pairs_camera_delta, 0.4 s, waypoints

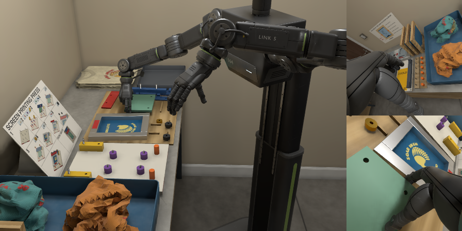R -220 -54 1992, 4 73 68, -6 68 -73, 81, tips 12 -10 103, 20 89 104, 6 89 105, -8 34 55, -18 33 50. L 37 -29 1024, 2 88 48, 89 -24 39, 81, tips 13 10 103, 18 -89 104, 3 -90 105, -11 -90 102, -24 -88 86. Base. Camera 962, -2 -88 -48

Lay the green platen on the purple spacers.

R: position x=-1 y=+16 z=-19 rotation rx=+0.1 ry=-0.1 rz=+0.0 thumb thumb_x=+0 thumb_y=+0 thumb_z=+0 index index_x=+0 index_y=+0 index_z=+0 middle middle_x=-1 middle_y=+2 middle_z=-1 ring ring_x=+0 ring_y=+0 ring_z=+0 little little_x=+0 little_y=+0 little_z=-1 | L: position x=+0 y=+0 z=+0 | base forward=+0 left=+0 turn_left=+0.0
